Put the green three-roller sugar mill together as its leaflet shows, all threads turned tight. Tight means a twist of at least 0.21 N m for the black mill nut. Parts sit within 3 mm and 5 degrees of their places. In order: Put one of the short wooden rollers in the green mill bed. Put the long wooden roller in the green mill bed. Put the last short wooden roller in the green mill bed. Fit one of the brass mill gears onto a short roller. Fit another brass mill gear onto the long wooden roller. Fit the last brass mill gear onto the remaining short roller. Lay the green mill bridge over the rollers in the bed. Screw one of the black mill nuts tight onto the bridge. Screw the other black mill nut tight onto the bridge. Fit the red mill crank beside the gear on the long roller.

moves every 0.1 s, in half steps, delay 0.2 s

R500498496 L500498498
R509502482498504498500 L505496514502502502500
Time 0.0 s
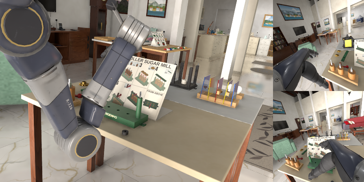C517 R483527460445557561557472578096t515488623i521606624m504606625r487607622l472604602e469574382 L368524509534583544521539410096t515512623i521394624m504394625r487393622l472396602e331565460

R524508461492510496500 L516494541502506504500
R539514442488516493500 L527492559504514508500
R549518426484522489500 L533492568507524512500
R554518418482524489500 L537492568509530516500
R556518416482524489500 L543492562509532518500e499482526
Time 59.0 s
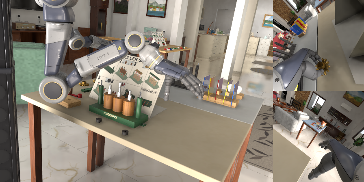C517 R544558438534594499587468463096t515488623i521606624m504606625r487607622l472604602e437561439 L491600634500600500403500523020t516471624i525434625m506437624r490457556l478458551e415537588

L488396497500500500500e479488515
L497394484e485488513
L503398468500502500500e494488510
L510402456500504500500e500488510
L515410443500510500500
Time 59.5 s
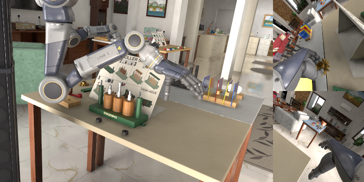C517 R544558438534594499587468463096t515488623i521606624m504606625r487607622l472604602e437561439 L488572635500600500403500523020t516470624i524434626m505438624r490457556l478458551e408535593

L519418435498518500500
L523426427498524500500
L526434419500526500500
L526442413500526500500
L524448409500526500500e530484503
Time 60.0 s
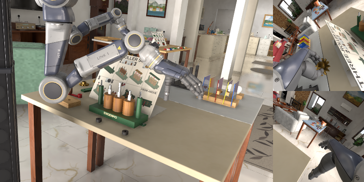C517 R544558438534594499587468463096t515488623i521606624m504606625r487607622l472604602e437561439 L493549618500600500407500538020t516470624i524434626m505438624r490457556l478458551e410531595

L522456405500528500500e530484501
L521462403498528500500e534488498
L521470401498526500500e536494492
L519478399500526500500e537496490
L515486395500528500500e535498486
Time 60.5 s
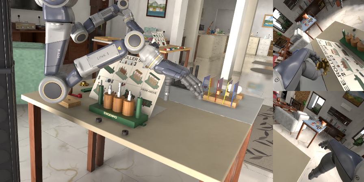C517 R544558438534594499587468463096t515488623i521606624m504606625r487607622l472604602e437561439 L500537592500600500420500560020t516470624i524434626m505438624r490457556l478458551e418528595

L511492394500528500500t502475491m501508497
L507500394498526500500
L505508396498526500500
L501518398500528500500
L497528400500528500500
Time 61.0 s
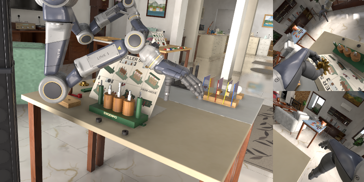C517 R544558438534594499587468463096t515488623i521606624m504606625r487607622l472604602e437561439 L504535566500600500437500577020t516470624i524434626m506437624r490457556l478458551e428529590

L492536404500526500500e515518473
L490544407500526500500e511520472
L488554413498526500500e509522470
L488562419498528500500
L489568427500526500500
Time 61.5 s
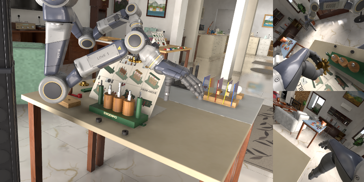C517 R544558437534594499587468463096t515488623i521606624m504606625r487607622l472604602e437561439 L503546536500600501461499592020t515470624i524434626m506437625r490457556l478458551e434533582

L491574434500522500500
L495572446498516498500
L498566458498508498500
L499552476500504500500
L498538492
